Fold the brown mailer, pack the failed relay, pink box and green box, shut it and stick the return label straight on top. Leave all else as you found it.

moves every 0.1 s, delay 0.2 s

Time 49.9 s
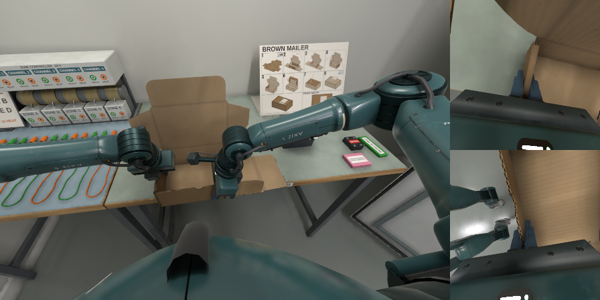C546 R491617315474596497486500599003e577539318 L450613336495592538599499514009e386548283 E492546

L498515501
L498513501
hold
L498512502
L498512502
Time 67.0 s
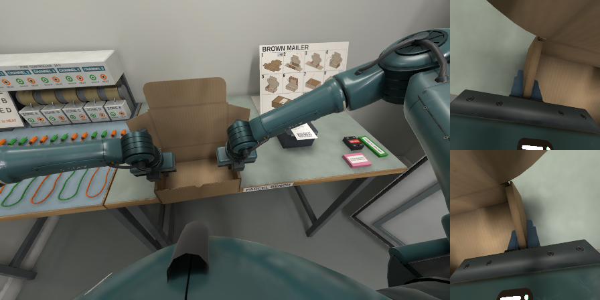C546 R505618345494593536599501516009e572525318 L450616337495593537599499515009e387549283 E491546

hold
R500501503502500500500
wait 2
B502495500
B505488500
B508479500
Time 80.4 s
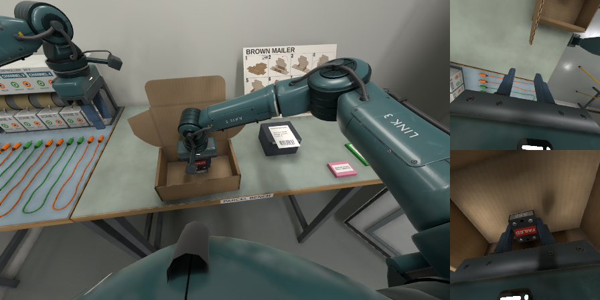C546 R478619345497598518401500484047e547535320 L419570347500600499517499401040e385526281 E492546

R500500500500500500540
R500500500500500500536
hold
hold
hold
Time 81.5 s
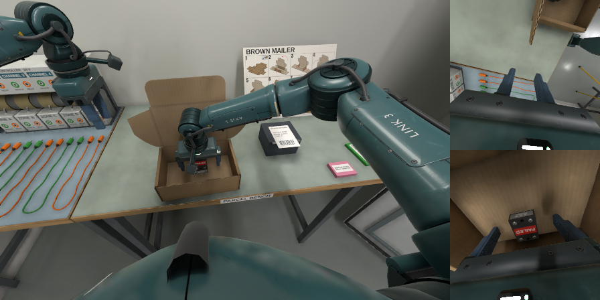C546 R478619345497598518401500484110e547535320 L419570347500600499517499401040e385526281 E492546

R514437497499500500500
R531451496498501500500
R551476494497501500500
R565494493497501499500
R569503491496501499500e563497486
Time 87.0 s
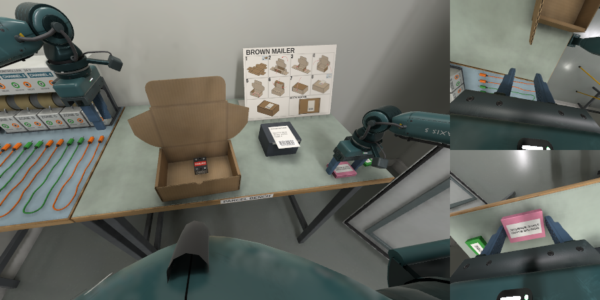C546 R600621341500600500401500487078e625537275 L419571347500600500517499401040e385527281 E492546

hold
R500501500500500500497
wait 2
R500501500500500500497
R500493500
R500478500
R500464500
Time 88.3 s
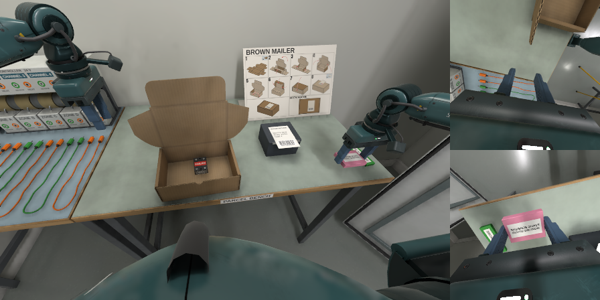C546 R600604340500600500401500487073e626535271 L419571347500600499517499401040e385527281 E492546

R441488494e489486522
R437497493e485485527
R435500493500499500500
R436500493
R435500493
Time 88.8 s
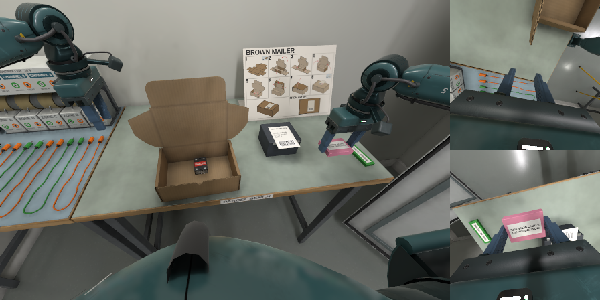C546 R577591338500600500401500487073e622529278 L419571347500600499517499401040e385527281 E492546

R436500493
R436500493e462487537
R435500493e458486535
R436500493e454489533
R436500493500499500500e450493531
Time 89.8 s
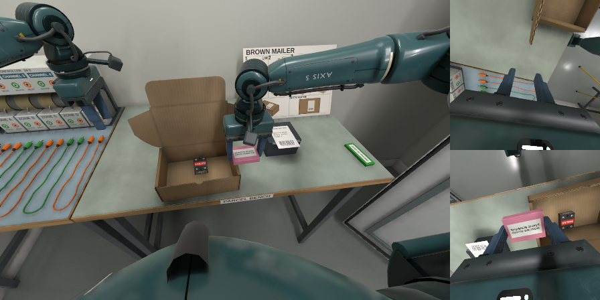C546 R509591331501600500401501485073e580518313 L419571347500600499517499401040e385527281 E492546

R436501493e440503505
R442512494
R454530496
R472547498
R488558501
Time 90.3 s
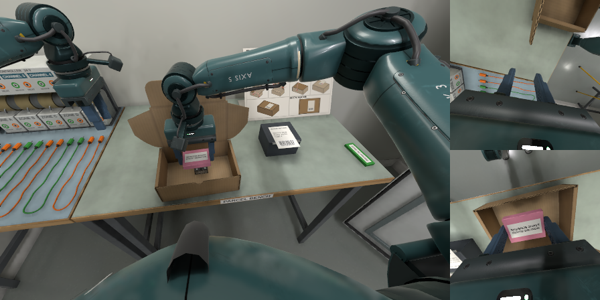C546 R479591328500600499401500484073e549520318 L419571347500600499517499401040e385527281 E491546

R499554502
R502538501
R501521501
R500510500
R501504500
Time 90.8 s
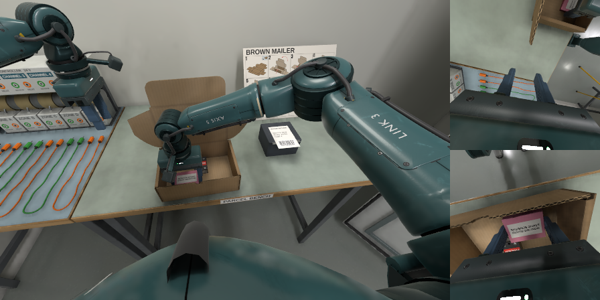C546 R469617327500600499401500484073e539535319 L419571347500600499517499401040e385527281 E492546

R501501501501500500500
hold
hold
hold
R500500499500500500513
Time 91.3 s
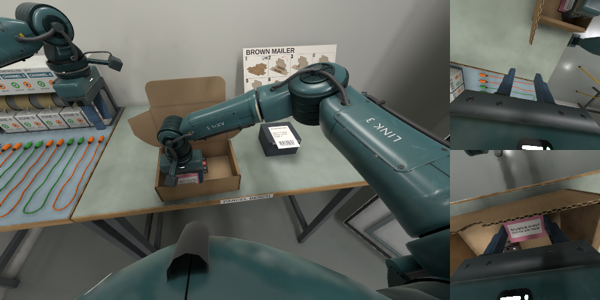C546 R469620328500600500401500484073e539536319 L419571347500600499517499401040e385527281 E492546

hold
R500500500
hold
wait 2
R500485500
R500459500
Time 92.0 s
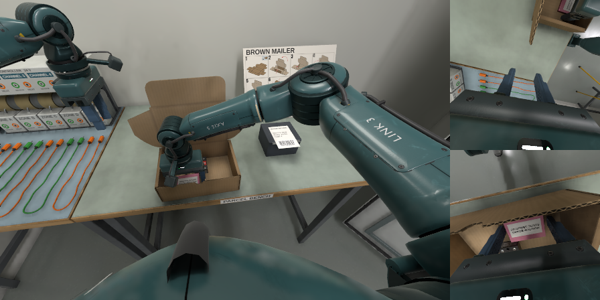C546 R469620327500600500401500484086e539536319 L419571347500600499517499401040e385527281 E492546

R503440500500502500500e511462498
R511436501500506500500e517462498
R526450504500515500500e530468498
R547473508499527500500
R562492511499535500500
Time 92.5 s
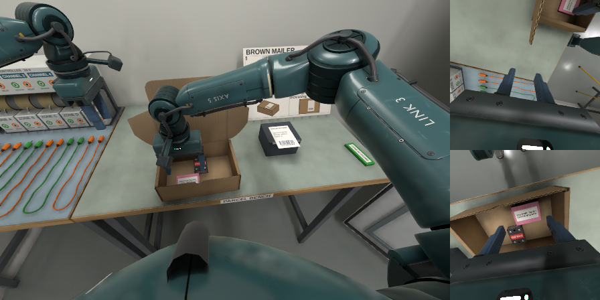C546 R471599328500600501401500488086e544524319 L419571347500600499517499401040e385527281 E491546

R567500512499538500500
R567503512500539500500
R566503512500539500500e557496485
R566503512500538500500e555497481
R567502512500539500500e554500477
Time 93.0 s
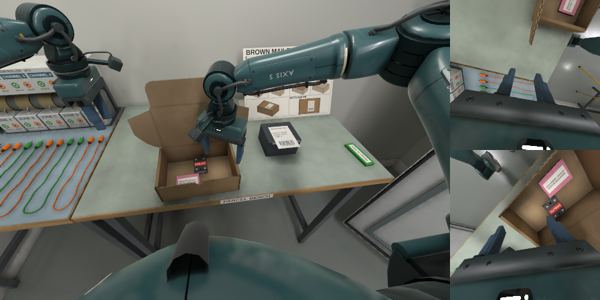C546 R500592333500600500411500545086e572517316 L419571347500600499517499401040e385527281 E491546

R567502512500539500500e551502474
R566501514500539500500e546504472
R565500515499538500500e541506472
R565499516499538500500e538509471
R565498516500538500500e532508472
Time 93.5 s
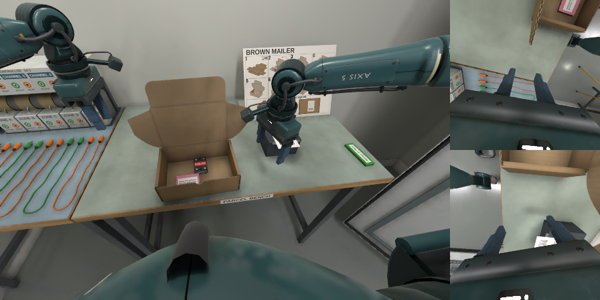C546 R535593339500600501461499592086e599518303 L419571347500600499517499401040e385527281 E491546

R565499515500538500500e527508473
R564498516500538500500e524513475
R566498516500539500500e520516479
R566499516500538499500
R565498516500538499500
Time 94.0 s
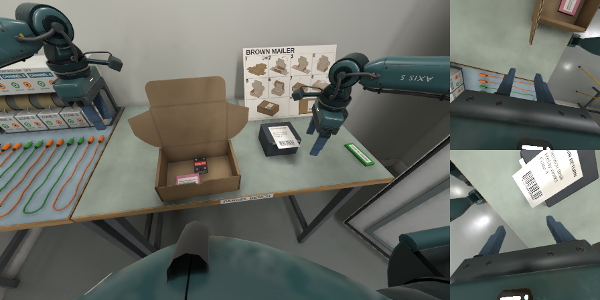C546 R570592347499600500530500595086e615523288 L419571347500600499517499401040e385527281 E492546

R565498516500538500500
R566498517500538500500
R564504516500537499500
R559513515500535499500e495502508
R546530512501527499500
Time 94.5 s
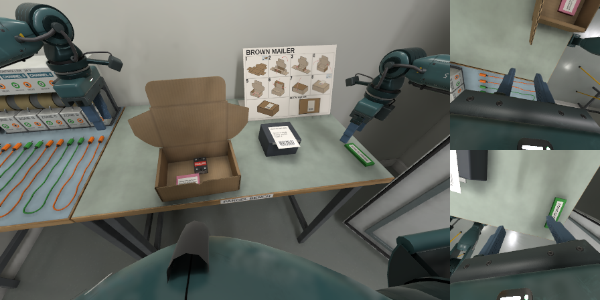C546 R604591355499600500584501554086e620528282 L419571347500600500517499401040e385527281 E492546

R524549508501514499500
R507549504
R500527502
hold
R499499500
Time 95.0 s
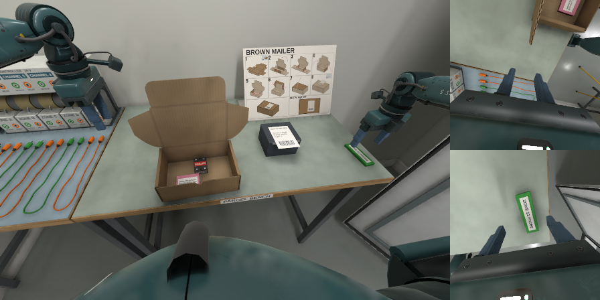C546 R624609359500600499599500517086e618533287 L419571347500600499517499401040e385527281 E492546

hold
hold
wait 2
R505503500500498500497
R509506499500497500500
R508513499500497500500
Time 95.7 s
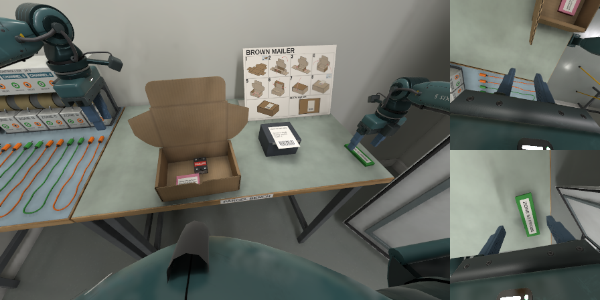C546 R623610359500600500598500518086e618533287 L419571347500600499517499401040e385527281 E492546

R503520500500499500497
R500524501
R500523500500500500497
R500514500
R500505500500500500497
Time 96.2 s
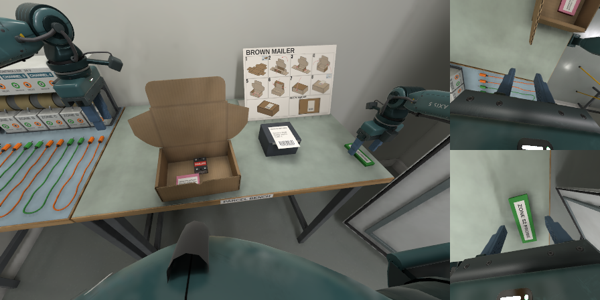C546 R626618359500600500598500521080e617537289 L419571347500600499517499401040e385527281 E492546

hold
R500501500500500500497
hold
R500501500500500500497
hold
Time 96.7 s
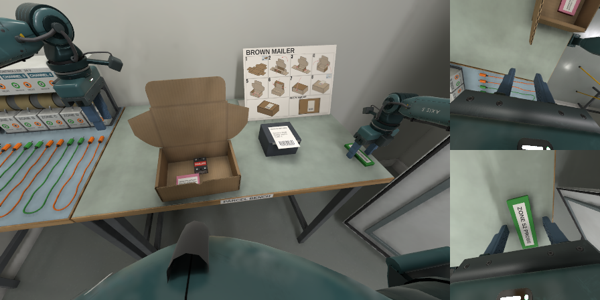C546 R626621359500600500598500521071e616538290 L419571347500600500517499401040e385527281 E492546

R501501500500500500497
hold
R500501500500500500497
hold
R500501500500500500497
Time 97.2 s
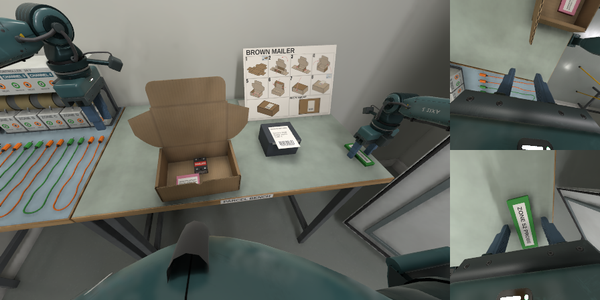C546 R626621359500600500598500521065e616538290 L419571347500600499517499401040e385527281 E492546

hold
R501501500500500500497
hold
R500501500500500500497
hold
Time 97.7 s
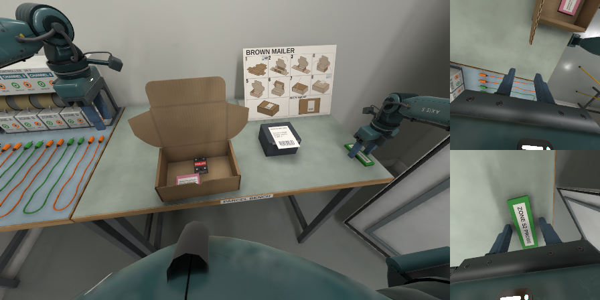C546 R626621359500600500598500521056e616538290 L419571347500600499517499401040e385527281 E492546

R500501500500500500497
hold
R501501500500500500497
hold
R500501500500500500497
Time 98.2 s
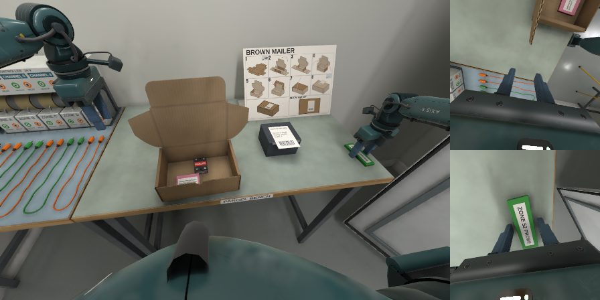C546 R626621359500600500598500521050e616538290 L419571347500600499517499401040e385527281 E492546

hold
R500501500500500500497
hold
R500501500500500500497
hold
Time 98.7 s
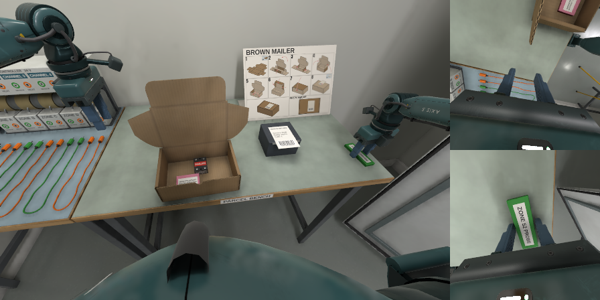C546 R626621359500600500598500521042e616538290 L419571347500600499517499401040e385527281 E492546

R500501500500500500497
hold
R500501500501500500497
hold
hold
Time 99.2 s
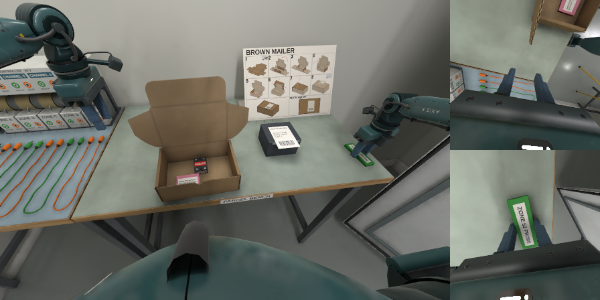C546 R626621359500600500598500521036e616538290 L419571347500600499517499401040e385527281 E492546

R500498500
R500485500
R500468501
R500459501500500500500
R498457499
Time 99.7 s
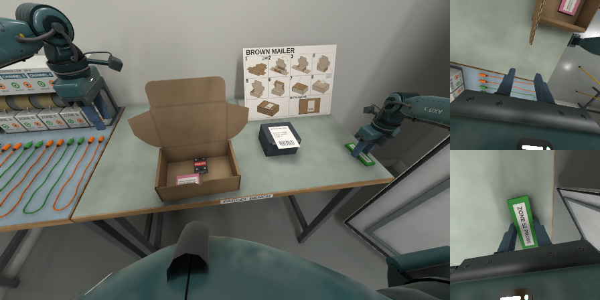C546 R626619359500600500598500521035e617537289 L419571347500600499517499401040e385527280 E492546

R491452498499495500500
R480450495500487500500
R463465491500474500500
R447484487500463500500
R438498485499458499500
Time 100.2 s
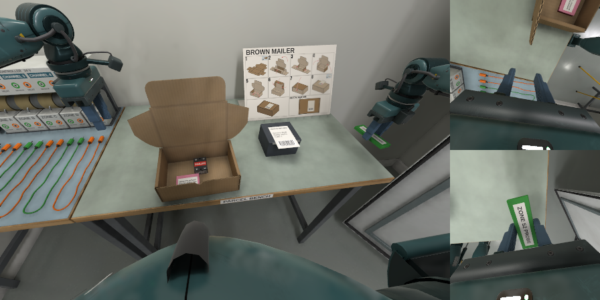C546 R622595358500600500596500529035e620530283 L419571347500600499517499401040e385527281 E491546

R436501485500457500500
R436503485499457500500
R436502485499457500500e491494513
R436502486500457500500e489492515
R437502486500457500500e486491518
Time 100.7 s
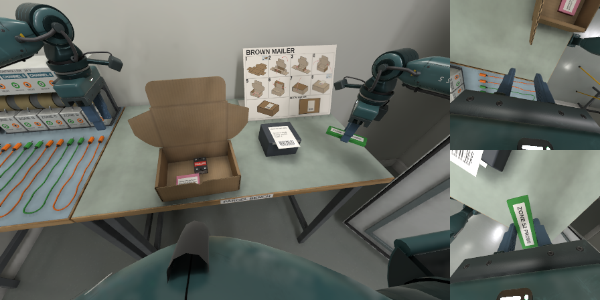C546 R592592352500600500553499585035e621529282 L419571347500600499517499401040e385527281 E492546

R438502485499457500500
R437502485499457500500
R437502485500457500500
R438502486500458500500
R437501487499458500500e466493529
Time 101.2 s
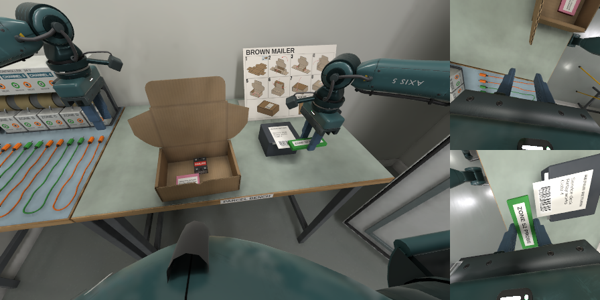C546 R562592345501600500485500599035e612525293 L419571347500600499517499401040e385527281 E492546

R436500489499457500500e459493530
R436499492500457500500e454494529
R437497496500458500500e452496526
R436496499500458500500
R438500500500458500500
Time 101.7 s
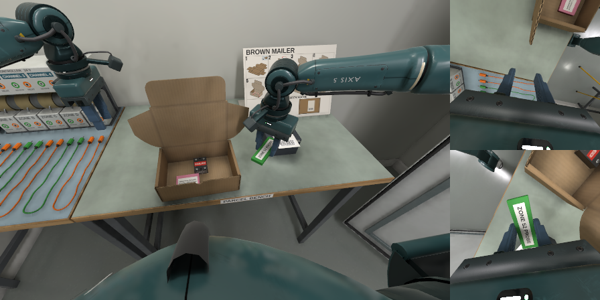C546 R526593338501600500415501553035e593522308 L419571347500600499517499401040e385527281 E492546

R446516500500464500500
R459535500500472500500
R477553501500484500500
R493560502e485529505
R501549501
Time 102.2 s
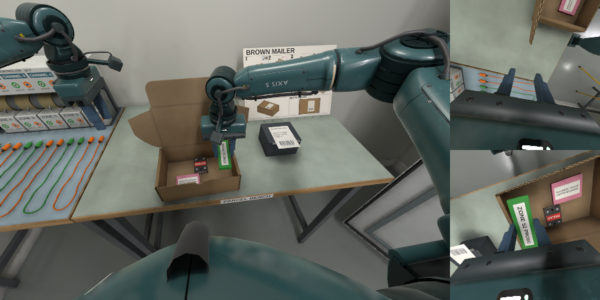C546 R496599338501600500401501489035e567527319 L419571347500600499517499401040e385527281 E492546

R502530501
R501514500
R501507501
hold
hold
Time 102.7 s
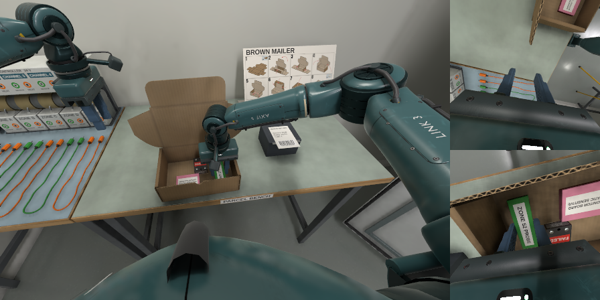C546 R494619338500600500401500484035e562537320 L419571347500600499517499401040e385527281 E492546

hold
R500500500500500500515
hold
hold
hold
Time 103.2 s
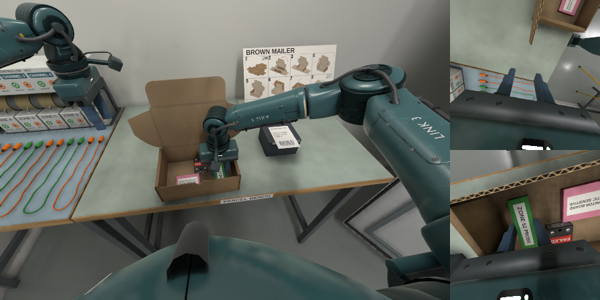C546 R494620338500600500401500484040e562537320 L419571347500600499517499401040e385527281 E492546

hold
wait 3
R501487499
R501464498
R501445497
R501440495
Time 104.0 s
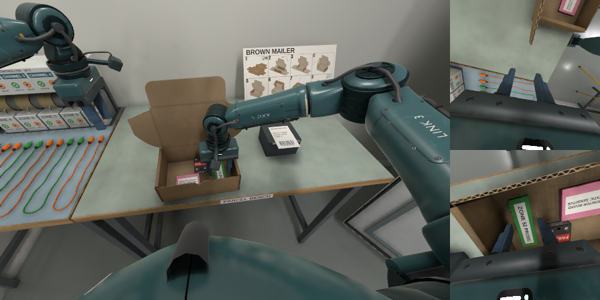C546 R494617338500600500401500484050e563537320 L419571347500600499517499401040e385527280 E492546

R511446495500508500500
R526457498500520500500
R540469502500530500500e537480487
R547479505499536501500e541485484
R548485507499538501500
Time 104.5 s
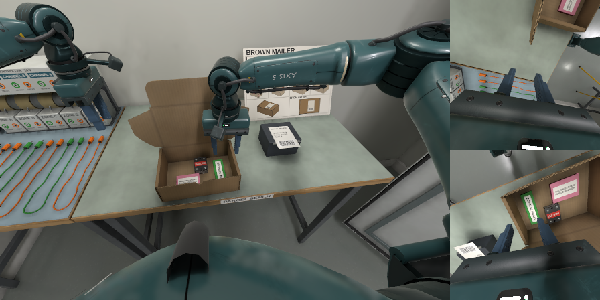C546 R502590337500600501400500502050e571523317 L419571347500600499517499401040e385527281 E492546

R549487507499539500500
R543487512500538499500
R535485520500538500500
R522485531500538500500 L506502502
R511485543500538500500e487492505 L518504505
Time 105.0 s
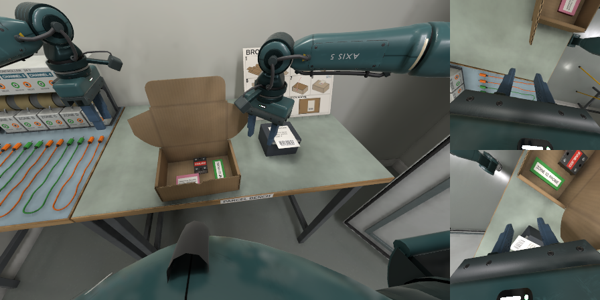C546 R525581341500600500424500565050e591518308 L419571347500600500517499401040e385527281 E491546

R496486546500536500500 L529506507
R482488542500533500500 L532507507
R466495527500524500500 L531506507
R451502508 L531506507
R455505496501503500500 L525505505
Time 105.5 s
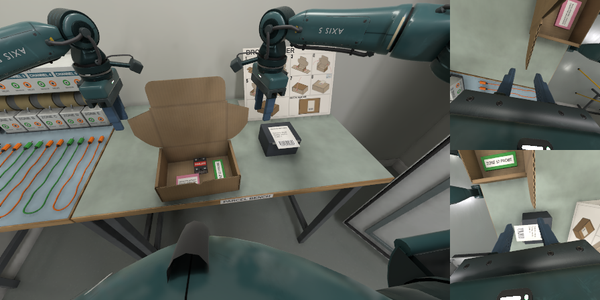C546 R525575362500600499478501598050e584515311 L430573349500600499517499401040e390527285 E491546

R476503495
R494501499 L503500501
hold
R500500500500499500500 L500500500500501500500
hold
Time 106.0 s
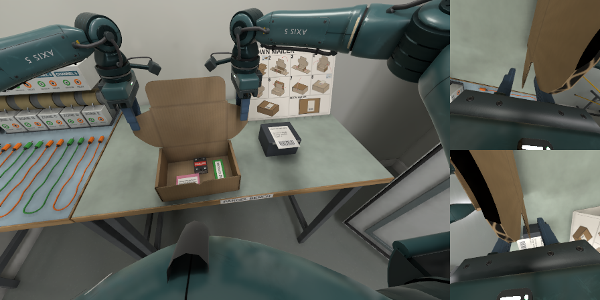C546 R511576362500600499484501599050e571515315 L438575351500600499517499401040e395528290 E492546

hold
R500500500
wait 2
R500500500500500500460 L500500500500500500460
R500500500500500500460
R500500500500500500460
R500500500500500500460
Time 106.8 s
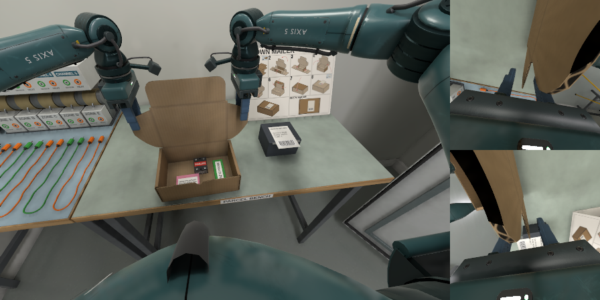C546 R511576362500600499484501599044e571515315 L438575351500600499516499401034e395528290 E492546

hold
hold
hold
hold
R500500497500508500500 L501500497499491500500
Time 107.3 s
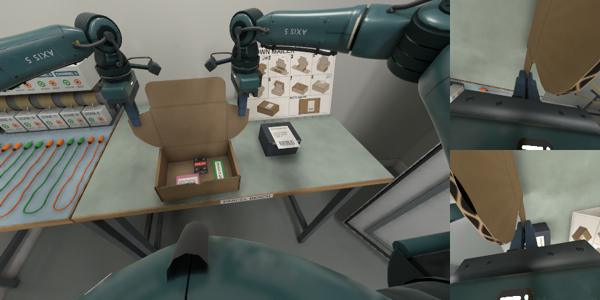C546 R511576362500600499484501599003e571515315 L438575351500600499516499401002e395528290 E492546

R501500492500523500500 L502499492499477500500
R501500487501534500500e507490495 L505499487500466500500
R500501483502538501500e510488493 L507499485502462501500
R498502482504539502500 L510500484504461500500
R496502481505539502500 L511501484505461500500
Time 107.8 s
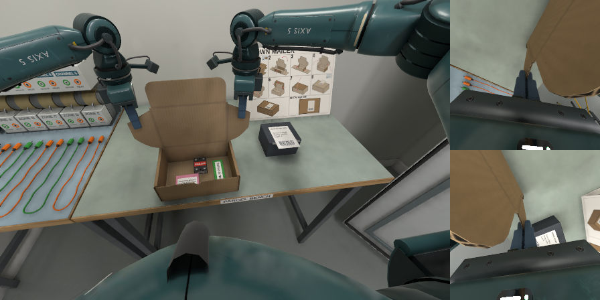C546 R512576358500600499518501598002e572514314 L440575347500600500548500412002e394527289 E491546

R493503482505539503500 L512502486506461499500
R492503483505538504500 L514502488506461498500e497494496
R490504485505539504500 L515502490506461498500
R489504487505538505500 L515503491506461497500
R487504489505538506500e492486496 L516503493507461496500
